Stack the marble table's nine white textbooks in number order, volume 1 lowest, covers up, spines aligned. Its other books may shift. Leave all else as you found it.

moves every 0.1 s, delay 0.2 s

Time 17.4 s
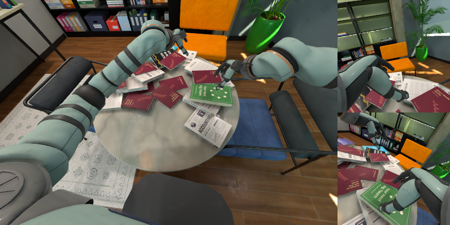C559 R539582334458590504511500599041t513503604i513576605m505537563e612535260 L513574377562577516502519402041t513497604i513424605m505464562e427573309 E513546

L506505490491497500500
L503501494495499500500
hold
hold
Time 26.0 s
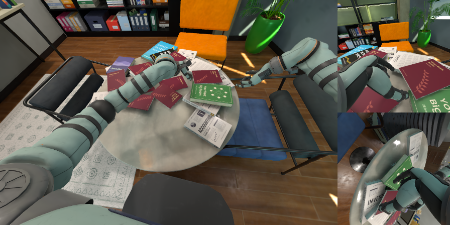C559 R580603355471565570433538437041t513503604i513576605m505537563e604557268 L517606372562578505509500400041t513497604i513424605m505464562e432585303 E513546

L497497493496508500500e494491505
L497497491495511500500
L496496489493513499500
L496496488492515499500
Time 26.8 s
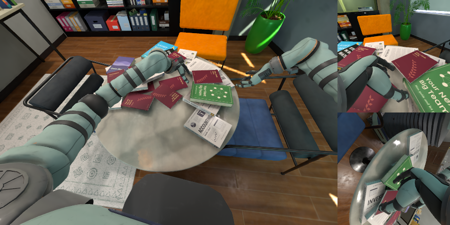C559 R580603355471565570433538437041t513503604i513576605m505537563e604557268 L515605365561576476480485403041t513497604i513424605m505464562e427580305 E513546

L497496489493514499500
L497496490494513499500
L498497491495510500500
L499498494497506500500
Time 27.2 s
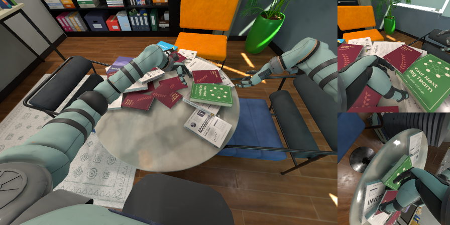C559 R580603355471565570433538437041t513503604i513576605m505537563e604557268 L514604359554571455459476412041t513497604i513424605m505464562e427578306 E513546

hold
hold
L499498498500500500500
hold
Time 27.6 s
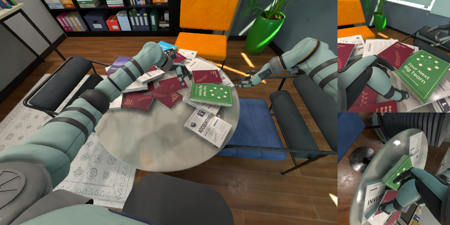C559 R580603355471565570433538437041t513503604i513576605m505537563e604557268 L513603356550568446450472418041t513497604i513424605m505464562e429577307 E513546

R499499499 L500499499
R499505499 L500505499
R498511499 L500511498
R498516498 L500516498
R499518498 L499518499
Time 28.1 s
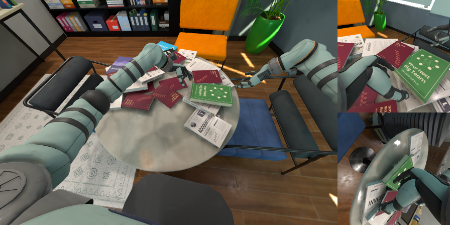C559 R580605355471565570433538437041t513503604i513576605m505537563e603558268 L514605356550568446450472418041t513497604i513424605m505464562e429577307 E513546

R499515498 L499515499
R499510498 L500511499
R499507498 L500507499
R499504498 L500503499
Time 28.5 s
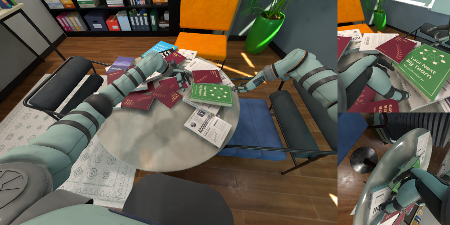C559 R579612355471565570433538436041t513503604i513576605m505537563e601562268 L514613356549568446450471418041t513497604i513424605m505464562e430581305 E513546

R496500499 L502500498
R493498500 L505499497
R491498500 L507499497
R491498500 L507498497
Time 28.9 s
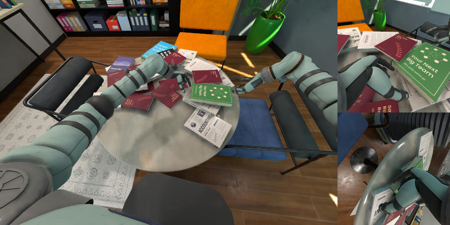C559 R578614355471565570433538436041t513503604i513576605m505537563e601563269 L515615356550568446450472418041t513497604i513424605m505464562e431582305 E513546

R493495500 L506495496
R495490499i498506499 L504491496501500499500
R495481497502500501500i497508499 L503483495502501499500
R495473495503500500500i496510499 L501475493502501499500i504498501
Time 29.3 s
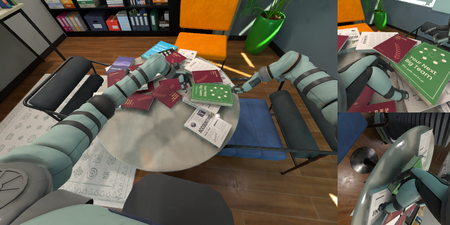C559 R577614356471566570433539436038t513503604i516569606m505537563e600563269 L516614356550569447451472417040t513497604i510426605m505464562e433581305 E513546

R494465492503500500500i496511499 L501466490503501498500
R493459489504500500500i495511499 L500461487503501498500i505498501
R492456486504500501500i494512498 L499459483503502498500i506497501
R491456482505500501500 L498459480504502497500
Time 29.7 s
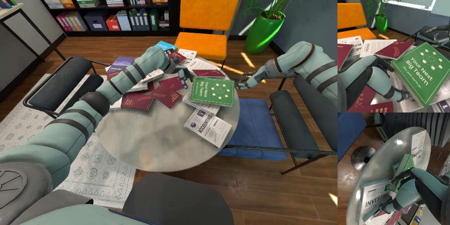C559 R576602353472563572434542438038t513503605i516571606m505537563e605559265 L516603354550571451452475416040t513497604i510426605m505464562e428579306 E513546

R490458479505500500500i493512498 L498461476505502497500
R490462477505500500500i492512498 L498465474505502497500i507495500
R490471481505499501500 L499474478504502497500
R492481487i491510497 L501482484i508494500
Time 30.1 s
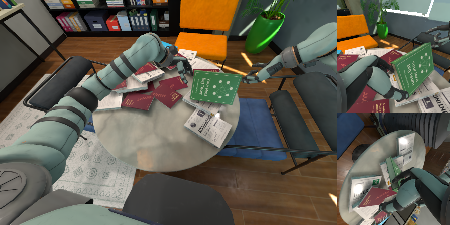C559 R575585345474559577435548441040t513503604i516574606m505537563e614552257 L514587346551574456452483414039t513497604i510427606m505464562e420573307 E513546

R493489493501500502500i490510497 L503490490
Ri490511496 Li509497500
Ri490511496 Li510497501
Ri489511496 Li510497501
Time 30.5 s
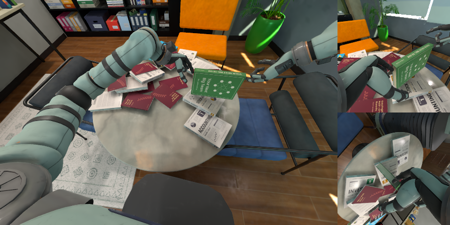C559 R574578341473556578436551442040t513503604i515574606m505537563e618548251 L513582342552574458452485414040t513497604i510424605m505464562e416571307 E513546

Ri488511496
L504497495501503498500i511497500
Ri489513496
Ri490515496
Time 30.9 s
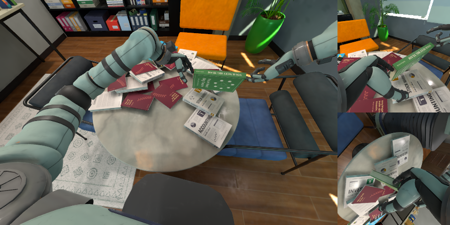C559 R574578341473556578436551442039t513503604i512572605m505537563e618548251 L512582342552574458452485414041t513497604i511424605m505464562e416571306 E513546

R492497500 L504496495i511496500
R486497499501500502500i492516496 L498496493500502498500
R478496498501499502500i492517496 L490495489500501498500i511495501
R467494496500497501500i492519496 L478494484500499498500i511494501
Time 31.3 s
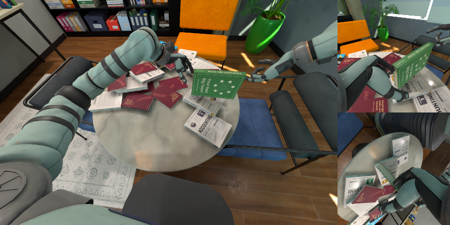C559 R573578341473556578436551442039t513503604i511571605m505537563e618548251 L512582342552574459452486413039t513497604i512427605m505464562e415571306 E513546

R457493494500496501500 L468494480500498498500i510493500
R450494492501496502500i492520495e488510516 L462495478499498498500i510492500
R447495492501495503500 L461496477499498498500i510491500
R447497492500495503500 L461497477500498499500i510491500
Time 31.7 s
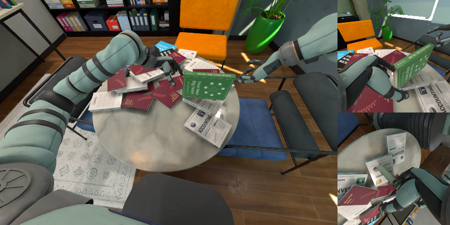C559 R561577339470556577440551439040t513503604i513574606m505537563e616548254 L499580336555574462457486411039t513497604i514428606m505464562e404570301 E513546

R447498492500495502500 L461498476499498499500i510492499e464495469
R448498492500495502500 L462499476499498498500i510492499
R447497492500495503500i489517494 L462500477500498498500
R447498491500495503500 L462500477500498499500i510494500
